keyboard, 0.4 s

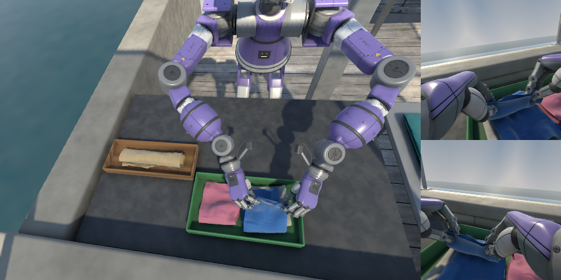R 70 762 216, 49 82 -29, -14 -25 -96, 0, tips 13 42 125, 26 48 125, 2 51 127, -13 47 122. L 171 764 201, -51 85 -14, 14 24 96, 0, tips 17 -42 123, 21 -58 125, 4 -57 124, -12 -53 122. Base. Camera 1647, -9 85 52, 99 11 0

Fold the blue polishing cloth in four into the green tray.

R> f1 w2 L> f1 w2 ring 0 1 0
